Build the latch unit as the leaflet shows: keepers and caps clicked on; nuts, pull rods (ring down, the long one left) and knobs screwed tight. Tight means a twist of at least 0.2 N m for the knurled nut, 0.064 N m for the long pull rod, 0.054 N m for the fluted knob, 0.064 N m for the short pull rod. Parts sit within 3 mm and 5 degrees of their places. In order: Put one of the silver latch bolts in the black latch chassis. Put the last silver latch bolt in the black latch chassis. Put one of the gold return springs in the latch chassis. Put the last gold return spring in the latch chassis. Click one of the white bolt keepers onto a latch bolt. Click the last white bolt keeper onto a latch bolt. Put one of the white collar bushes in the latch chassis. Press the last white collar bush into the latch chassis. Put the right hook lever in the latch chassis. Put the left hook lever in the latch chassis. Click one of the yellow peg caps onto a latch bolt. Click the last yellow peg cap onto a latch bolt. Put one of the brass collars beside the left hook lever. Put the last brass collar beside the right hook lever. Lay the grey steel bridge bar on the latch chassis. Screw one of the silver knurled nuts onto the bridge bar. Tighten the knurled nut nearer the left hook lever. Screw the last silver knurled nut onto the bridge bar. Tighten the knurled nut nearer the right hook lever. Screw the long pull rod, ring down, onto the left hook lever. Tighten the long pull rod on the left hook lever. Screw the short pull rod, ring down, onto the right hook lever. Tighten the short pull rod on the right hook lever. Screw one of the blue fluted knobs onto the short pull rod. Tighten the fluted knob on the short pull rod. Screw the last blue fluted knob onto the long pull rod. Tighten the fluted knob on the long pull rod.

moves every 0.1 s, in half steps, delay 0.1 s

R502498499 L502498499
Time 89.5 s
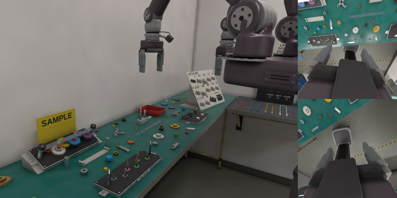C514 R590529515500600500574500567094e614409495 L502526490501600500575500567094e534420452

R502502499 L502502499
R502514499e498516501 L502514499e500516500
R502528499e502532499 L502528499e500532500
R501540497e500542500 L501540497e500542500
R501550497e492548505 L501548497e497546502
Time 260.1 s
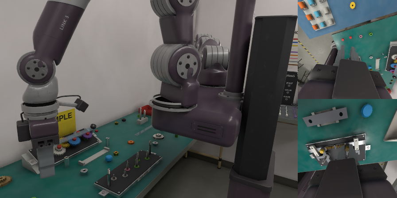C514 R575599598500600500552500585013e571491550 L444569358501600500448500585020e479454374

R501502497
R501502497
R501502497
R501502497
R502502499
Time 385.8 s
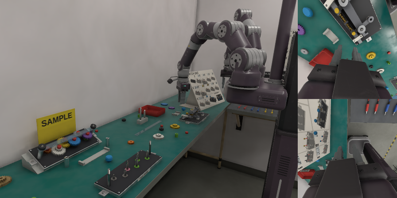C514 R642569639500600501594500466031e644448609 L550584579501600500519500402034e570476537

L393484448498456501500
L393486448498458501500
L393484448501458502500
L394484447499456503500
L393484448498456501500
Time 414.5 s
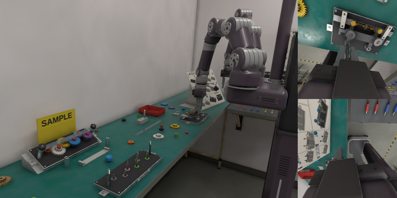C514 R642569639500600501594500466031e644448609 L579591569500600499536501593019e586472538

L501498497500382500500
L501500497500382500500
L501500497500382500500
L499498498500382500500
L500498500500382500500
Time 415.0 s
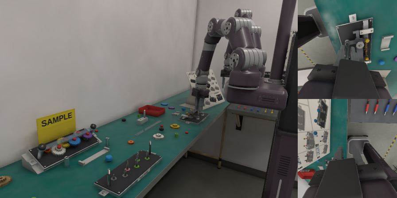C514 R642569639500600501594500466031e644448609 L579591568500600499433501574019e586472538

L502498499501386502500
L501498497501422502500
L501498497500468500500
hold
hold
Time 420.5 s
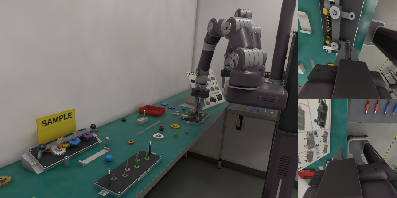C514 R642569639500600501594500466031e644448609 L579592568500600500589500454019e585472538

L501498497499390498500
L500498500500424500500
hold
L501498497
L501498497500500500500
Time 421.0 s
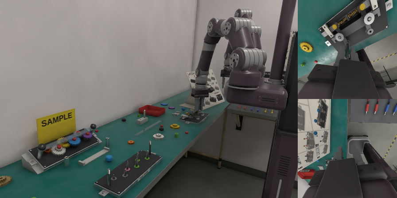C514 R642569639500600501594500466031e644448609 L579591569501600499596500529019e585472538

L501498497
hold
L501500497500500500481
hold
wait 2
L501498497502504499500
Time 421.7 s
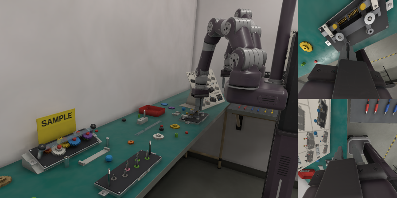C514 R642569639500600501594500466031e644448609 L579592569501600499596500529009e585472538

L501498497502536499500
L501498497500576500500
L501498497501596502500
L502498499501602502500
L502498499500604500500
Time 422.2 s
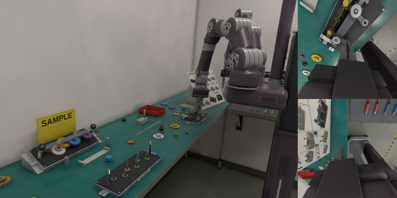C514 R642569639500600501594500466031e644448609 L579592568501600499598499482009e585472538

L501498497500604500500
L501498497500602500500
L501498497500602500500
L501498497500604500500
L501500497500602500500
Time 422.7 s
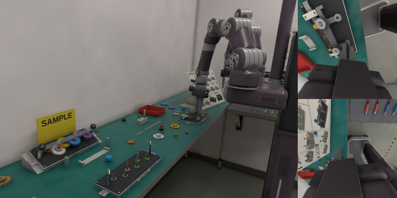C514 R642569639500600501594500466031e644448609 L579592569500600499541499409009e586472538

L502500499502568499500
L502498499502526499500
hold
hold
L500498500501500502515
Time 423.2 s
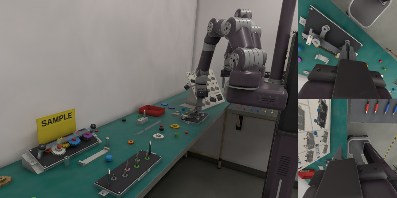C514 R642569639500600501594500466031e644448609 L579592568500600499491499400009e586472538

L500498500501500502514
hold
L501500497502500499500
L500492496
L500474496
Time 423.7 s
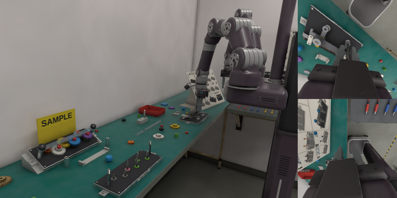C514 R642569639500600501594500466031e644448609 L579592569500600499491499400023e586472538

L501454497
L502432499
L485428495500488500500
L444450491498456501500
L406476487497428499500
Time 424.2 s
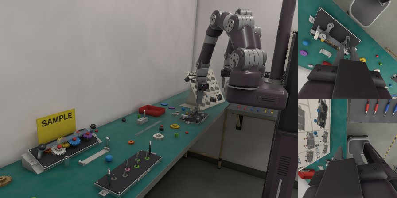C514 R642569639500600501594500466031e644448609 L577578568500600500495500400023e586463532

L388496485499418498500
L385508484500416500500
L385510484499416503500
L385510484499416503500
L385510484499416503500
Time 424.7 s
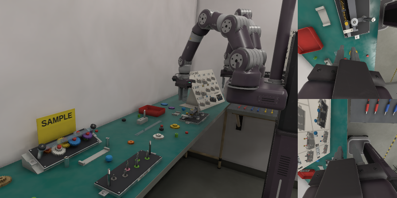C514 R642569639500600501594500466031e644448609 L549577565501600499563499422023e570465529

L384510482500416500500
L385512484500416500500
L385512484499416503500
L385512484499416503500
L391514482499418503500
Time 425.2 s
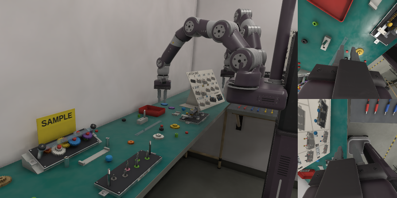C514 R642569639500600501594500466031e644448609 L518580562502600499599498489023e552475526

L404522484499426503500
L426526488501442502500
L458528494501466502500
L485524495501484502500
L498514497
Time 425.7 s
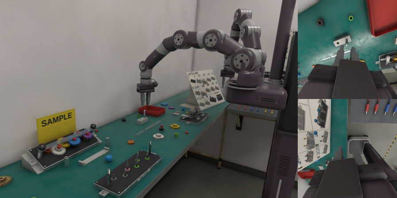C514 R642569639500600501594500466031e644448609 L496586560502600500589499545023e540490524

hold
hold
hold
L501512497
L501524497
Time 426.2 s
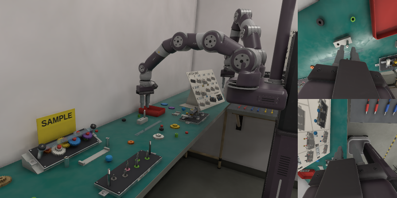C514 R642569639500600501594500466031e644448609 L496588560501600500588499547023e540492524

L501532497
L501534497
L501530497
L501522497
L501510497
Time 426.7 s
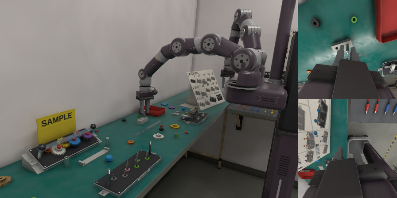C514 R642569639500600501594500466031e644448609 L496597560502600500588499547023e539498525

hold
hold
L501498497501500502492
hold
L502498496500500500494
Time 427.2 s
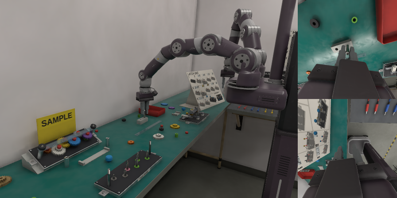C514 R642569639500600501594500466031e644448609 L496598560501600500588499547015e539499525

hold
L501498497500500500496
hold
L501496497
L501484497
L501468497
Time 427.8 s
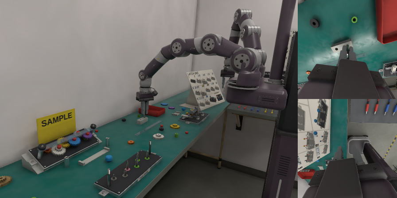C514 R642569639500600501594500466031e644448609 L496597560501600500588499547009e539499525

L501448497
L508438502500494500500
L542444521500466500500
L577456541499438498500
L596470552499424498500
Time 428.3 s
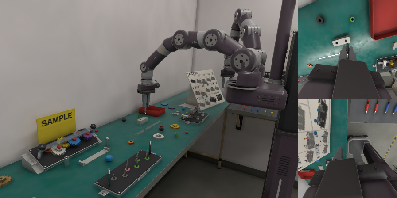C514 R642569639500600501594500466031e644448609 L499585562500600500582500557009e543488525

L602482555499420498500
L606490553502420499500
L608492549502422499500
L613492541501422497500
L615492535501420497500
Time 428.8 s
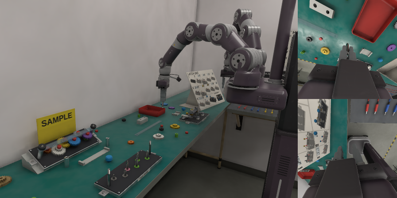C514 R642569639500600501594500466031e644448609 L527581576500600499523501597009e558478533

L616492528502420499500
L618492521502420499500
L621492517502420499500
L620492515501420497500
L620494513501422497500
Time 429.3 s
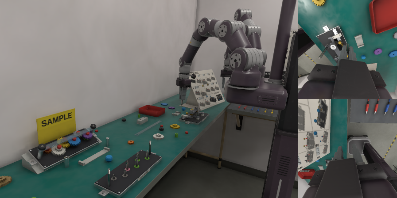C514 R642569639500600501594500466031e644448609 L558579583499600500450500587009e576472538

L619496514499422498500
L611506514499422498500
L600522511502430499500
L561534506502458499500
L522540500502484499500
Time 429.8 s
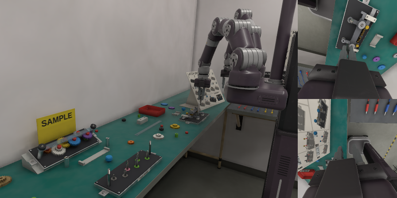C514 R642569639500600501594500466031e644448609 L585579587500600499408500539009e593471541

L502534499
L499520498
L501508497
hold
hold
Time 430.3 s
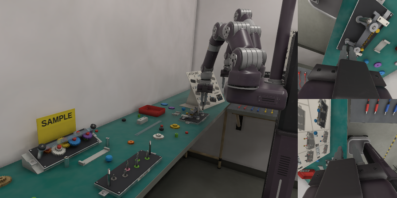C514 R642569639500600501594500466031e644448609 L590588588500600499404500527009e594476544

hold
hold
L500502500
L500506500
L499508498
L501506497
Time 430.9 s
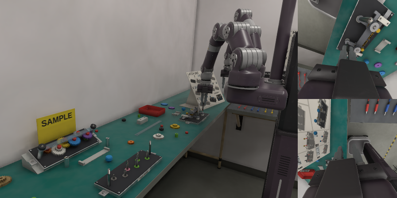C514 R642569639500600501594500466031e644448609 L590589588500600499404500527009e594477544

L501504497
L501502497
L501502497
L501502497
L501502497
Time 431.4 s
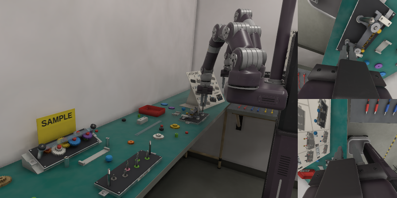C514 R642569639500600501594500466031e644448609 L590590588500600500404500527009e594478545

hold
L501500497
L501502497
hold
L501498497
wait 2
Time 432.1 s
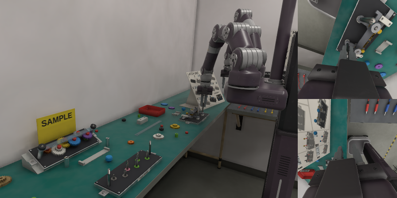C514 R642569639500600501594500466031e644448609 L590591588500600500404500527009e594479545

hold
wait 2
L502498499500548500500
L502498499500598500500
L499498498500616500500
L499498498500616500500
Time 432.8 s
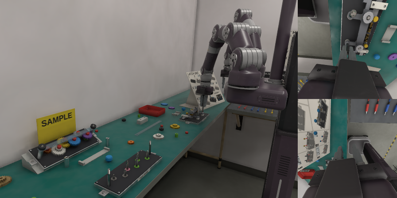C514 R642569639500600501594500466031e644448609 L590591588500600499426501568009e594479545

L501498497500614500500
L502500499502616499500
L502500499502616499500
L501500497500616500500
L501500497500618500500
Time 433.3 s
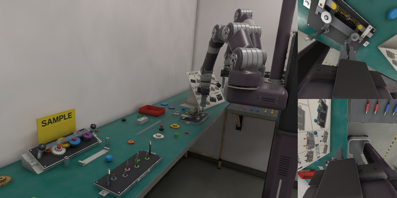C514 R642569639500600501594500466031e644448609 L590591588500600500526500597009e594479545

L501500497500616500500
L501500497501616502500
L501500497501616502500
L501500497500616500500
L501500497500616500500
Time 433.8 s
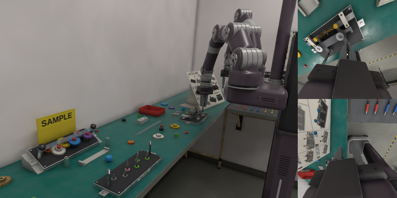C514 R642569639500600501594500466031e644448609 L590591588500600500598500521009e594479545

L501500497500616500500
L501500497500616500500
L501500497500618500500
L501500497500616500500
L501500497500616500500
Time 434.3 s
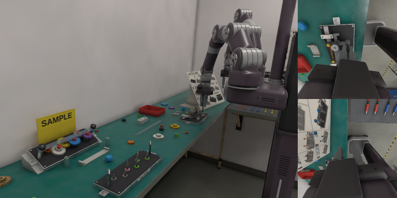C514 R642569639500600501594500466031e644448609 L590591588500600499562499422009e594479545

L501500497500616500500
L501500497502618499500
L499500498502616499500
L499500498500614500500
L502502499500616500500
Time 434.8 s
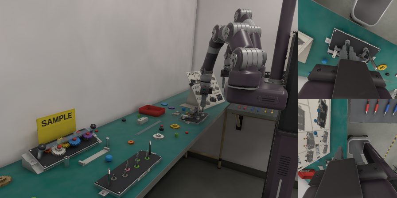C514 R642569639500600501594500466031e644448609 L590591588500600499460499409009e594479545

L502502499500618500500
L501502497502608499500
L501502497502568499500
hold
hold
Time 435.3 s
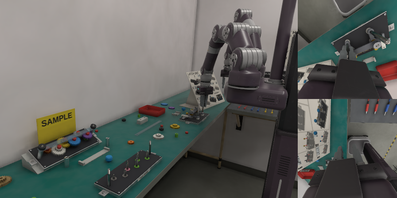C514 R642569639500600501594500466031e644448609 L590591588500600499404500471009e594479545

hold
L501498497
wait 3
L499498498500500500514
L499498498500500500510
hold
hold
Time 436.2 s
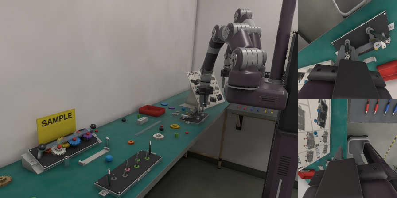C514 R642569639500600501594500466031e644448609 L590591588500600499404500471019e594479545

L502500499501482502500
L502500499501436502500
L501500497500398500500
L501500497500386500500
L501498497500382500500
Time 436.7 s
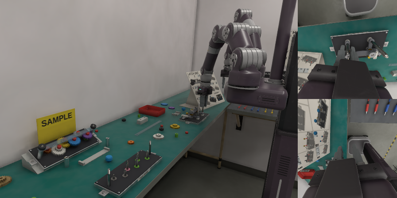C514 R642569639500600501594500466031e644448609 L590591588500600499433499426019e594479545

L501498497500382500500
L501498497500382500500
L501498497500382500500
L501498497500382500500
L501498497500382500500
